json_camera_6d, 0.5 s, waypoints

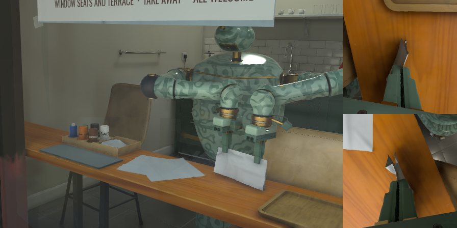R 199 128 1329, -4 98 19, 76 -10 64, 2. L 291 153 1225, -5 98 19, -77 9 -64, 2. Base. Camera 474, 4 -98 -19
{"right": {"position": [0.199, 0.128, 1.329], "rotation": [-0.648, -0.166, 0.744, 0.761, -0.095, 0.642], "gripper": 0.002}, "left": {"position": [0.291, 0.153, 1.225], "rotation": [0.640, 0.175, -0.748, -0.767, 0.087, -0.636], "gripper": 0.002}, "base": [0.000, 0.000, 0.000]}

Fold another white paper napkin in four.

{"right": {"position": [0.205, 0.117, 1.333], "rotation": [-0.647, -0.168, 0.744, 0.761, -0.097, 0.641], "gripper": 0.000}, "left": {"position": [0.297, 0.143, 1.228], "rotation": [0.640, 0.175, -0.748, -0.767, 0.092, -0.635], "gripper": 0.000}, "base": [0.000, 0.000, 0.000]}
